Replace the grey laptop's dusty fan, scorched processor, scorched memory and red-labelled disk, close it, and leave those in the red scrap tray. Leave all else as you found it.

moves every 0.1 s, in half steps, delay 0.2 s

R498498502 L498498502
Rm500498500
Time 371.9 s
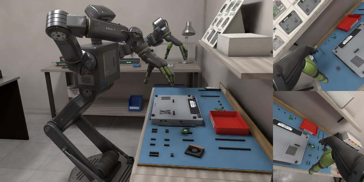C517 R519567484501600500593499463096t515488623i521606624m504606625r487607622l472604602e424505470 L555559585500600499407500538096t515512623i521394624m504394625r487393622l472396602e534537667

Ri498500500m500481499r500489501l500498501
R498498500i496500500m500456485r500458494l502476507 L498498500
Ri495500500m502445462r502437467l506446496
Rm502458456r503449447l507439468
Ri498500500m502482468r502476456l505461455
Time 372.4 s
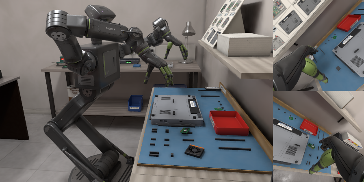C517 R519567484501600500593499463086t515488623i518605624m504573618r487578620l473590608e424505470 L555559585500600499407500538096t515512623i521394624m504394625r487393622l472396602e534537667

Rr501496479l501489465
Rm500499494l500501483
Rm500500496r500500498
Rr500501496l501500497
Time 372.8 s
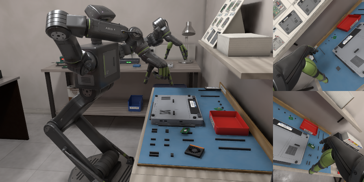C517 R519567484501600500593499463072t515488623i516605624m506544578r490539570l478539564e424505470 L555559585500600499407500538096t515512623i521394624m504394625r487393622l472396602e534537667

Li501500500r500511501l500502501
Rr500500498 Li502500500m501500500r500542494l502524507
Rr500500499 Li502500500m502500500r502564467l506554496
Lr503551448l507561468
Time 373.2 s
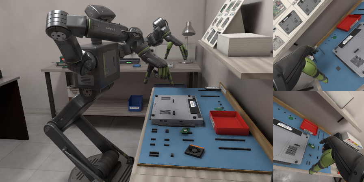C517 R519567484501600500593499463072t515488623i516605624m506544575r490540567l479539560e424505470 L555559585500600499407500538096t515512623i522395624m504394625r487409622l472402605e535537667

Lr502524456l504538454
Lr501504479l502512463
Ll500500483
Lr500499495l501500494
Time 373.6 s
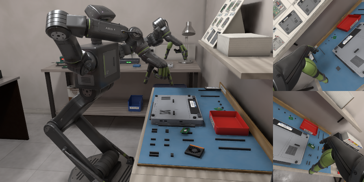C517 R519567484501600500593499463072t515488623i516605624m506544575r490540566l479539560e424505470 L555559585500600499407500538096t515512623i523394624m506394625r490460572l478462570e535537667

B500498506
Lr500500498 B500491521
Lr500500499 B500484539
B501479551
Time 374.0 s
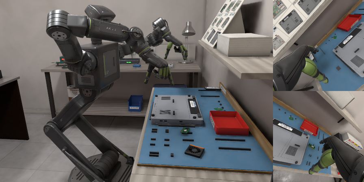C517 R521567485501600500593499464072t515488623i516605624m506544575r490540566l479539560e424505469 L555559586500600499407500537096t515512623i523394624m506394625r490460567l479461559e534537667

B501477553
B500480546
B500487532
hold
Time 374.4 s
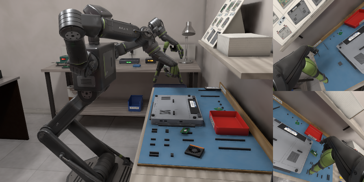C517 R533568490501600500598499480072t515488623i516605624m506544575r490540566l479539560e442505459 L550559595500600500402500521096t515512623i523394624m506394625r490460566l479461559e515537673

hold
hold
hold
hold
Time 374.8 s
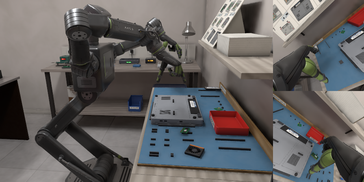C517 R535567492501600500598499482072t515488623i516605624m506544575r490540566l479539560e444505459 L549559598500600499402500519096t515512623i523394624m506394625r490460566l479461559e513537674

hold
hold
hold
hold
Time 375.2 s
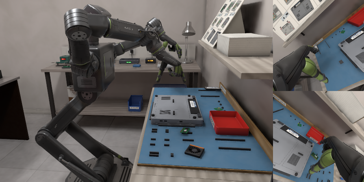C517 R535567492501600500598499482072t515488623i516605624m506544575r490540566l479539560e444505459 L549559597500600499402500519096t515512623i523394624m506394625r490460566l479461559e513537674

R498496500
R495496492500502500500
R490494479500504498500
R487492463502506498500
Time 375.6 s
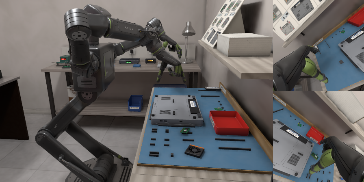C517 R535567491501600500598499482072t515488623i516605624m506544575r490540566l479539560e444505459 L549559597500600499402500519096t515512623i523394624m506394625r490460566l479461559e513537674

R482490451502508498500
R478492442502508500500e460522481
R471494436504508500500e454528477
R467500432506510500500e450542472
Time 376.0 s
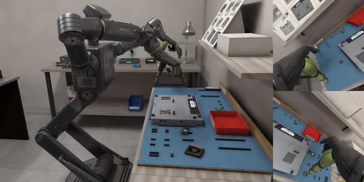C517 R531566481502600502597499476072t515488623i516605624m506544575r490540566l479539560e436510454 L549559597500600499402500519096t515512623i523394624m506394625r490460566l479461559e513537674

R463508431508508499500e450552472
R461518435510506501500e450562472
R462526445512502501500e456574471
R467534456512498501500e464586473
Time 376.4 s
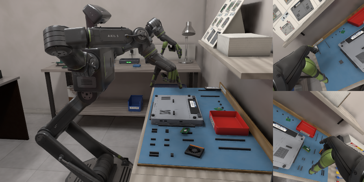C517 R524567467503600507596500471072t515488623i516605624m506544575r490540566l479539560e428518449 L549559597500600499402500519096t515512623i523394624m506394625r490460566l479461559e513537674

R474542472514492503500e478588478
R483552491516486503500
R495556510516480501500e507602483
R506554532516472501500e523602488
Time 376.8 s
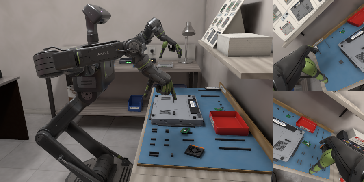C517 R517578459501598520597504476072t515488623i516605624m506544575r490540566l479539560e419542442 L549559597500600499402500519096t515512623i523394624m506394625r490460566l479461559e513538674

R518552551514466499500e540594495
R529546568512460497500e556590502
R538534583510454495500e575584508
R545524595505452492500e583564514
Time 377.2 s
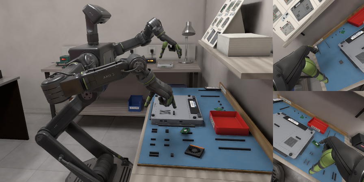C517 R521590469495595530600505501072t515488623i516605624m506544575r490540566l479539560e428563441 L549559597500600500402500519096t515512623i523394624m506394625r490460566l479461559e513538674

R550514601501452488500e588550520
R548504607499450486500e594536525
R542496609495448486500e596522529
R536490608491450487500e593508531
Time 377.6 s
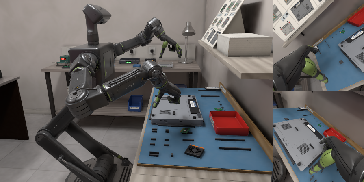C517 R531594488491595530594499534072t515488623i516605624m506544575r490540566l479539560e442573444 L549559597500600499402500519096t515512623i523394624m506394625r490460566l479461559e513537674

R530486602489452485500e589498535
R523482595487454485500e583486536
R519482587487458487500e575484537
R512482577487462487500e565480535
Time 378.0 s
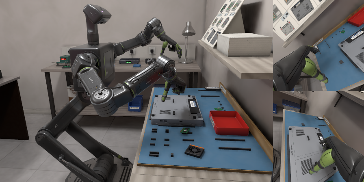C517 R539592510491598519574494567072t515488623i516605624m506544575r490540566l479539560e463576451 L549559597500600499402500519096t515512623i523394624m506394625r490460566l479461559e513537674

R507484566487468487500e555476532
R506486554487472489500e544476527
R503488542489478493500e536480523
R500490532492484495500e525484518
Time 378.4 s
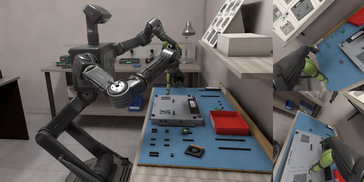C517 R542589527497600505550498587072t515488623i516605624m506544575r490540566l479539560e480570460 L549559598500600499402500519096t515512623i523394624m506394625r490460566l479461559e513537674

R499494520496490494500
R499496508498496496500
hold
hold
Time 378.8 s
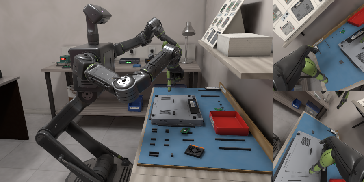C517 R543588532500600500543500590072t515488623i516605624m506544575r490540566l479539560e484568462 L549559598500600499402500519096t515512623i523394624m506394625r490460566l479461559e513537674

hold
hold
hold
R496496500
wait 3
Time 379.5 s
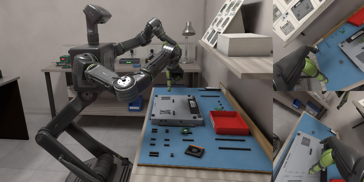C517 R543588532500600500543500590072t515488623i516605624m506544575r490540566l479539560e484568462 L549559598500600499402500519096t515512623i523394624m506394625r490460566l479461559e513537674

R499516508500490500500t500510501i500490501 L503510488500512500500t500490501i501514501m500511500
R501538518500480500500t500512501i500489501 L510524473500526500500t500488501i501515501m500512500
R504558528500470502500t500513501i500487500 L517540459500540500500t500487501i500513500m500512500
R504568532498466500500t500510497i499487490 L522552446500552500500t500488500i500511500m500512500
R502560524498474500500t500511491i500486484 L526560442500558498500t500487500i500512500m500512500
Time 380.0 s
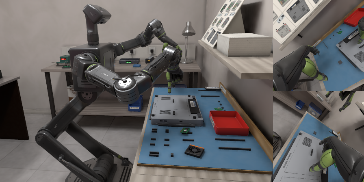C517 R543593535500600500533500594057t515498624i516595625m506544575r490540566l479539560e486572466 L551562593500600499405500532081t515502624i524408625m506404625r490460566l479461559e515541673

R499542514500486500500t501513483i501489484 L526560440500560498500t500488500i500512500m500512500
R498520506i501497492 L525560438500560500500t500489500i500512500m500512500
Ri501497497 L525560436500560500500t500489500i500512500m500512500
Rt499502500i500498499l500500499 L525560436500560498500t500490500i500512500m500512500
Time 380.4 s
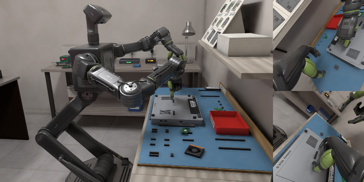C517 R544605539499600499518501598035t516511616i516579610m506544575r490540566l479539560e488576469 L556574582500600500424500565056t515489624i524420625m506417625r490460566l479461559e518548669

Rt500511499i502488496m500500497r500500497l500500498 L525562438498560498500t500491500i500513500m500512500e526536444
R498498498500498500500t500504499i500496499m500500499r500500499l500500499 L525562438498560500500t500490500i500506500m500512500
Rt501510496i501492498m500500497r500501498l500500498 L524560440500560500500t500490500i500506500m500505500
R498496500t500495499i499506502m500500502r500500501l500500501 L524558440500560498500t500490500m500506500
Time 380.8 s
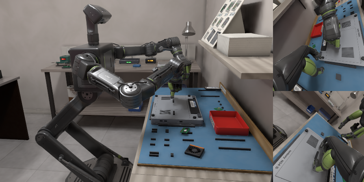C517 R544606539499600499517501598026t516518609i517574607m506544574r490540566l479539559e488576469 L562588568500600500460500592029t515477625i524435626m506432626r490460566l479461559e524557658

Ri499506502 L522554444500556498500t500495499i499506499m500504499r500500499
Rm500500502 L517542457500544498500t502479491i498513495m500514494r500500497l500499498
Rr500500501 L510528471500530498500t501492497i499504498m500504498r500500499l500499500
L503512488500514498500t502482493i499507497m500507496r500499498l500499498
